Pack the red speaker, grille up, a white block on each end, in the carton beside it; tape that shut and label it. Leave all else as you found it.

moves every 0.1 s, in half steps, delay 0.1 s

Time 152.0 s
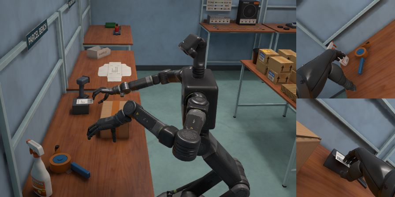C525 R414730733435576491425434489033t515523624i521571625m504570625r488571621l472574609e537686745 L451687546476597506597525494096t515514622i521397625m504398625r487400622l472398603e538656486

L548470484495526503500t500493502i500506500m500505500r500505500
Lt500493501i500505500m500505500r500505500l500503502
Li500504500m500505500r500505500l500504502
Lt500496500i500505500m500505500r500505500l500504502
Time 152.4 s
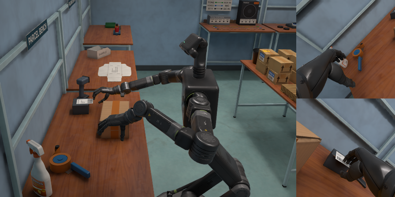C525 R414729733435575491425434489033t515523624i521571625m504570625r488571621l472574609e537687745 L460682543475596507594526477085t515505625i521406625m504404625r488407622l472402606e553656483

Lt500496500i500505500m500505500r500505500
Lt500496500i500505500m500505500r500505500l500504502
Lt500496500i500505500m500505500r500505500l500504502
Lt500496500i500505500m500505500r500505500l500504501
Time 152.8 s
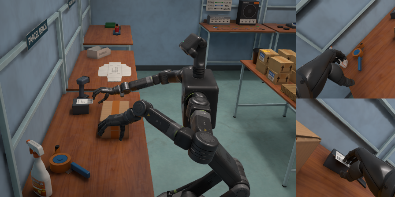C525 R414730733435576491425434489033t515523624i521571625m504570625r488571621l472574609e537687745 L460682543475597507594526477074t515500625i521412625m504411625r488413622l472407608e553656483

Lt500496500i500505500m500505500r500505500l500504501
Lt500496500i500505500m500505500r500505500l500504500
Lt500496500i500505500m500505500r500505500
R496498498 Lt500496500i500505500m500505500r500505500l499499499
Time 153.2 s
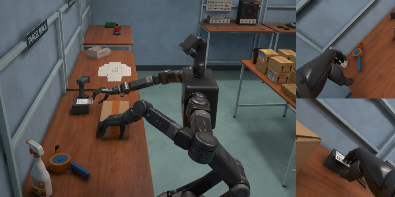C525 R414730733435576491425434489033t515523624i521571625m504570625r488571621l472574609e537687745 L460682543475597507594526477063t515495625i521418625m504417625r488419622l473416611e553656483

R484498496498500501500 Lt500496500i500505500m500505500r500505500l499498498
R470498492 Lt500496500i500505500m500505500r500505500
R461498492 Lt500496500i500505500m500505500r500505500
R459498493 Lt500495500i500505500m500505500r500505500l500503499
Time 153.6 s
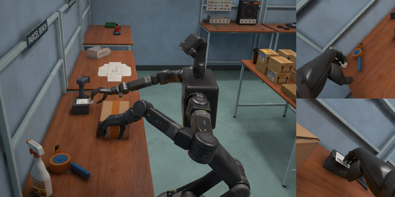C525 R410730732435575490426434490033t515523624i521571625m504570625r488571621l472574609e534687744 L460682543475597507594526477051t515490625i521424625m504423625r488426622l473415609e553656483

R460498495 Lt500495500i500505500m500505500r500505500l500506500
R467498494 Lt500495500i500505500m500505500r500505500l500506500
R479498496 Lt500495500i500505500m500505500r500505500l500506500
Lt500495500i500505500m500505500r500505500l500506500
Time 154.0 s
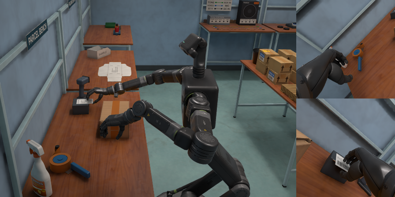C525 R403730730435575490426434489033t515523624i521571625m504570625r488571621l472574609e526685740 L460682543475597507594526477039t515485625i521431625m504430625r488432622l473421609e553656483

Lt500495500i500505500m500505500r500505500l500506500
Lt500494500i500505500m499505500r500505500l500506500
Lt500494500i500505500m499505500r500505500l500506500
Rt500501500i500499500m500499500l500498500 Lt500494500i500505500m500505500r500505500l500505500
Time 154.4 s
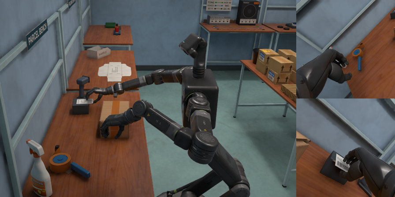C525 R403730731435575490426434490033t515523624i521571625m504570625r488571621l472574609e525684739 L460682543475597507594526477027t515478625i521437626m504436625r488438622l473429609e553656483

Rt500505500i500495500m500495500r500496500l500495500 Lt500494500i500506500m500505500r500505500l500505500
Rl500495500 Lt500494500i500506500m500505500r500505500l500505500
Rt500505500i500495500m499495500r500496500l500495500 Lt500494500i500506500m500505500r500505500l500505500
Rt500505500i500495500m499495500r500496500l500495500 Lt500494500i500506500m500505500r500505500l500504500
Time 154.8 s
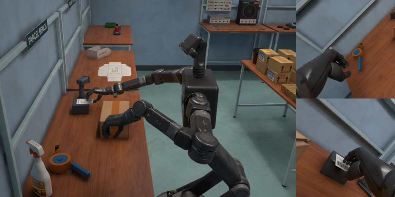C525 R402730731435575490426434490024t515527625i521566625m504566625r488568621l472569609e525685739 L460682543475597507594526477013t515471625i521444626m504442625r488445622l472436609e553656483

Rt500504500i500495500m500495500r500496500l500495500 Lt499494500i500505500m500505500l500504500
Rt500504500i500495500m500495500r500496500l500495500 Lt499494500m500505500l500504500
Rt500505500i500495500m500495500r500496500l500495500 Lt500494500l500504500
Ri500495500m500495500r500496500l500495500 Lt500494500l500504500
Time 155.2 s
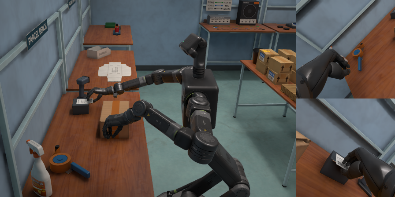C525 R403730731435575490425434490013t516532625i521560626m504560626r488563621l472563609e525685739 L460682543475597507594526477000t515464625i521449626m504448626r488449622l472441609e553656483

Rt499505500i500494500m500494500r500496500l501495500 Lt500496499i500501499l500505500
Rt499505500i500494500m500500499r500496500l501495500 Lt501488496i500506498m500503499l500504500
Rt500506500i500499500r500496500l500495500 Lt503478490i499512495m501506497
Rt500505498i500496498m500496498r500492500l500494500 Lt503475488i498514493m501506496
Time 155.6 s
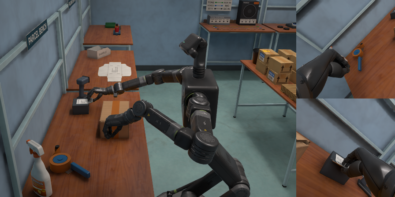C525 R403729731435575490426434490006t515536625i521557627m504558626r488558621l473556609e525684739 L460682543475597507594526477000t515458624i521449626m504451625r488449622l472446609e553656483

Rt501506497i500493497r500492500 Lt502485494i499510496m500503498
Rt501505497i499491497m501495499 Lt502496498i501505498m500501499
Rt501506498i499492497m501495499r500498499l500498500 Lt502501500i503503499m499500500
Ri499493498r500498499
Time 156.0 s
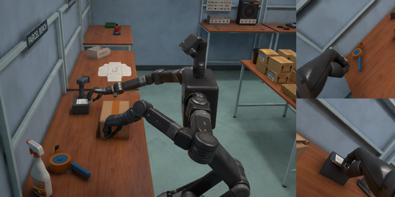C525 R402729731434575491426434489001t515539623i521555626m504555625r487552622l472551609e525684739 L460682543475597507594526477000t514457623i521449626m504451625r488449622l472447609e553656483

Lt500500499i500502499
Lm501500500
Rt501507498i500493497r501498499 Lm501500500
R505500501t501509497i500492497 L488502507499500498500
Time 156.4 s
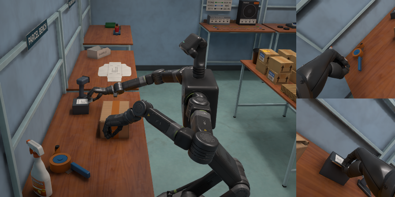C525 R402729731434575491426434489000t515539624i521554626m504555625r487553622l472550609e525684739 L460682543475597507594526477000t514459623i522449625m504451625r488449622l472447609e553656483

R513480502m500495498 L453516527498500492500
R520456502i499491497 L418530549497498486500
R523436503t501509497 L399538560496498484500t501498500e356486539
R521426504i499492497m500496498 L397538561496496484500e361486552
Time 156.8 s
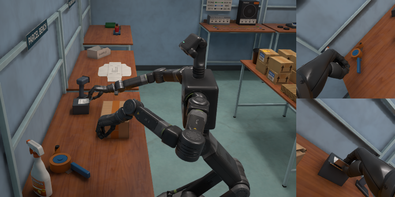C525 R405724731435575491426434489000t516542623i521553625m504553625r488551621l472550609e527683742 L450686549481598505595520477000t514459623i522449625m504451625r488449622l472447609e541656485

R517414502t501509497 L398536559496496484500e373488559
R517412493 L399538560496498484500e379494570
R515420466498498501500 L399538560496498484500
R513440437499496503500 L399534558497498486500
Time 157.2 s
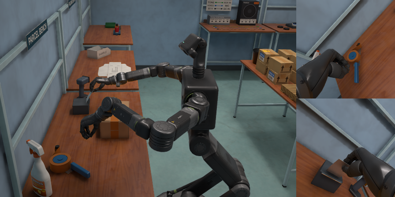C525 R408708730435575491425434490000t515542623i521552625m504553625r488551621l472550609e532674747 L430694561493600502597507478000t515458623i522449625m504451625r488449622l472447609e515653496

R510460404499494503500 L399536558497496486500
R509474387499492503500 L399536558497496486500
R509478375499492505500e482548476 L398538559496498484500
R509480375499492505500 L409534550497498486500i499503500
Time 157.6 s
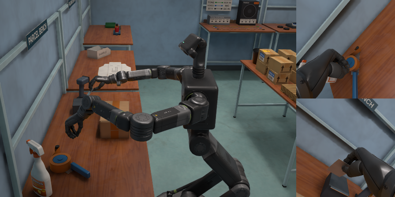C525 R409701712434574487427433487000t515542623i521552625m504553625r488551621l472550609e533678746 L410702573504600499598496480000t515458623i522449625m504450625r488449622l472447609e495654515

R509480375499492505500 L446518531
R510480372499492505500 Lt500498500
R510478372499492505500 Li500503499
R510478369499492505500 L503496494
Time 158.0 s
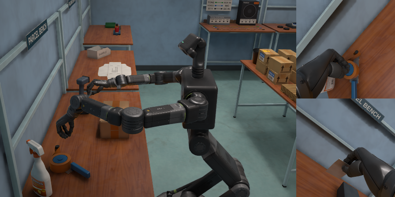C525 R410697687432571483430430484000t515542623i521552625m504553625r488551621l472550609e528687740 L401706579510600498598490481000t514459623i521449626m504450625r488449622l472447609e486656531

R506480374498494504500t501508498m500495498
R506484374498494504500e451530438
R506482374500492504500
R509480375500492504500
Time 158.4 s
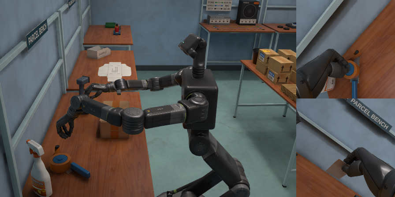C525 R411694662431569479433428482000t515541624i521552625m503552625r488551621l472550609e519695729 L400706578509600498598491481000t514459624i521449626m504450625r488449622l472447609e486656531

R509480375499492505500
R509480375499492505500
R507480376499494505500e457514416
R509482391498494504500t501509497i499491497m501495497l500499500
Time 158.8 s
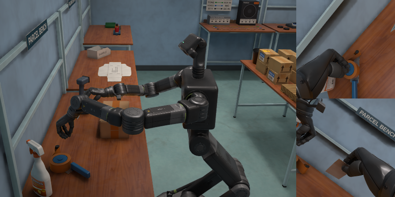C525 R412690637430567475437426479000t515541624i521552625m503552625r488551621l472550609e510700715 L401706578509600498598491481000t514459624i521449626m504450625r488449622l472447609e486656531

R508488433
R503496477
hold
hold
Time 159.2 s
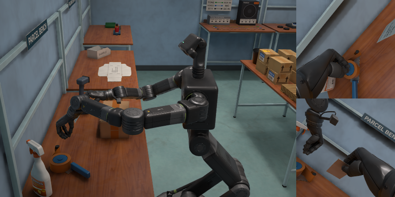C525 R412689625430566474438425478000t515541624i520552626m504552625r488551621l472549609e505701705 L400706578509600498598491481000t514459624i521449626m504450625r488449622l472447609e486656531

hold
hold
hold
R504496502 L502496503
hold
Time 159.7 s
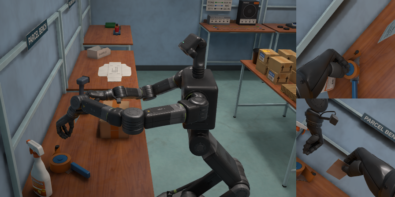C525 R412689625430566473438425478000t515541624i520552626m504552625r488551621l472549609e505701705 L400706578509600498598491481000t514459624i521449626m504450625r488449622l472447609e486656531

Lt501497500i499503499
R502498503
Lt501497499
Lt501498499i500503499
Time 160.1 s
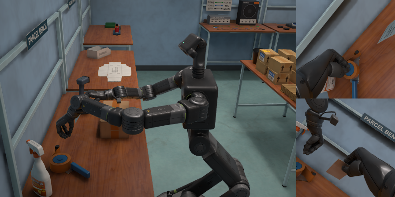C525 R413688626430566473438425478000t515541624i520552626m504552625r488551621l472549609e505701705 L400705579509600498598491481000t514458624i521449626m504450625r488449622l472447609e486656531

B497497494
B490492481
B480484463
B471478447
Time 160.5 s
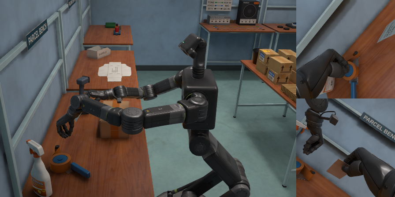C525 R414689629429566475437425479000t515541624i520552626m504552625r488551621l472549609e509701708 L400706582509600499597491479000t515458624i521449626m504450625r488449622l472447609e486656534

B464473436
B461471431
B461471431
B464473435
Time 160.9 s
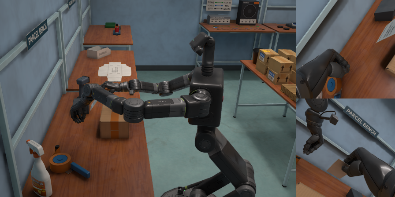C525 R434688667426566487435425491000t515541624i520552626m504552625r488551621l472549609e540701726 L413705623508600496592491463000t515458624i521449626m504450625r488449622l472447609e487656558

R497500495502500499500 B469477444
B477483458
B487490476
hold
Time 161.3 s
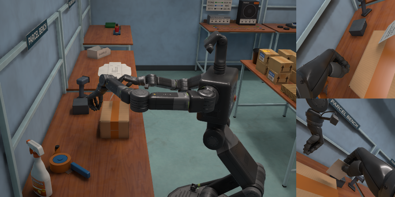C525 R458688697425566500434425501000t515541624i520552626m504552625r488551621l472549609e572700738 L430705657507600495585491448000t515458624i521449626m504450625r488449622l472447609e492656582

hold
hold
hold
hold
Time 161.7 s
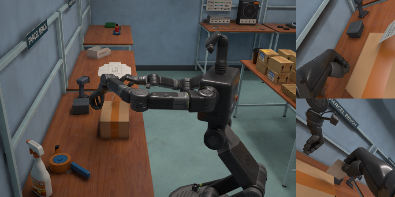C525 R458689698425566501434425502000t515541624i520552626m504552625r488551621l472549609e574700739 L429706659508600495584491447000t515458624i521449626m504450625r488449622l472447609e493656584

hold
hold
hold
hold
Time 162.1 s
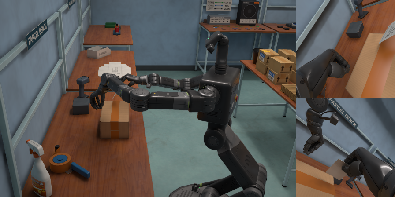C525 R459688699425566501434425502000t515541624i520552626m504552625r488551621l472549609e574700739 L431705659507600495584491447000t515458624i521449626m504450625r488449622l472447609e493656583

hold
hold
R493502467501498502500 L502496499
R481506435500494504500 L501496497
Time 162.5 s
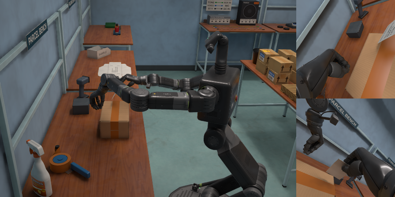C525 R459689699425566501434425502000t515541624i520552626m504552625r488551621l472549609e574700739 L430706659508600495584491447000t515458624i521449626m504450625r488449622l472447609e493656584

R473510409501492506500i500491496m500494497 L501496497
R472510410501494506500
R474510411501494506500e466512437 Li500502499
R477508419500494504500e469508442
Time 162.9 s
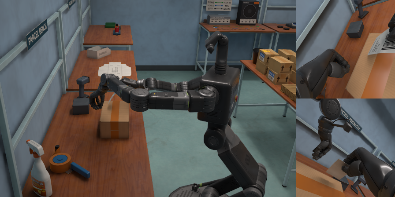C525 R454690684423564498436423499000t515541624i521552625m503552625r488551621l472549609e568704728 L430705659508600495584491447000t515458624i521449626m504450625r488449622l472447609e493656583

R486504448500496504500e480504461 Lt500498499
R497500479
hold
hold
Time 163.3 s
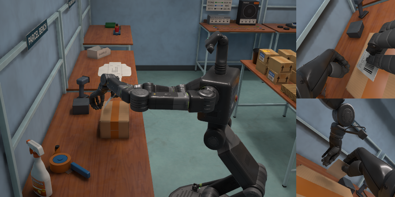C525 R450692673422562497438421497000t515541624i521552625m503552625r488551621l472549609e564705720 L430705658508600495584491447000t515458623i522448626m504450625r488449622l472447609e493656583

hold
hold
R504516500
R509532499
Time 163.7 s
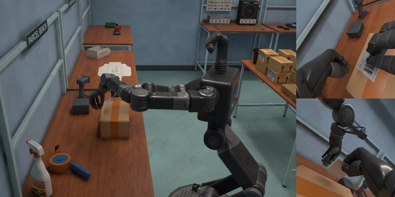C525 R450692673421562496438421497000t515541624i521552625m503552625r488551621l472549609e564705721 L430705659508600495584491447000t515458623i522448626m504450625r488449622l472447609e493656583

R514538501 Li499503499
R517530502 L505498504
R523526503 L519504521
R527524503 L536512542t501498499i500503499
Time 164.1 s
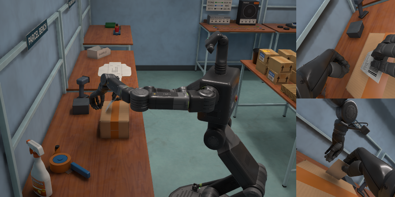C525 R452698673421562496438421497000t515541624i521552625m503552625r488551621l472549609e567709720 L430705659508600495584491447000t514458623i521449626m504450625r488449622l472447609e493656583

R529524502 L546516556
R527526503 L547516558
R524530502 L544518553
R523532503 L539520544
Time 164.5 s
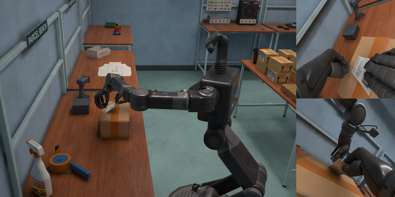C525 R457704673421562496438421497000t515541624i521552625m503552625r488551621l472549609e572714720 L437708668508600495584491447000t515458623i521449626m504450625r488449622l472447609e493657588

R521532500e523516503 L531522533
R519530501e518514503 L522522522
R512520500e513510502 L515524510e501506506
Re506506499 L512524505502500499500
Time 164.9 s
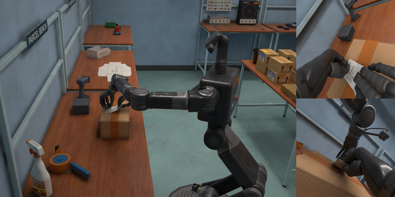C525 R461710673421562497438421497000t515541624i521552625m503552625r488551621l472549609e577718720 L443713675508600495584491447000t515458623i521449626m504450625r488449622l472447609e493659592

L507512500
hold
L504508500
hold
